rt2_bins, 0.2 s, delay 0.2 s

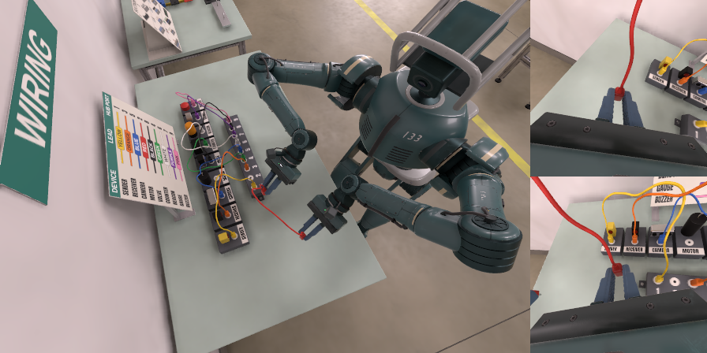R 488 -126 974, 72 2 -69, 1 -100 -1, 15. L 478 64 960, 77 -1 -64, -1 -100 1, 15. Base. Camera 675 187 1740, -24 -41 -88, -81 58 -5

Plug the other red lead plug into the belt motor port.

0 128 128 128 128 128 128 255 128 128 128 128 128 128 255 121 115 110
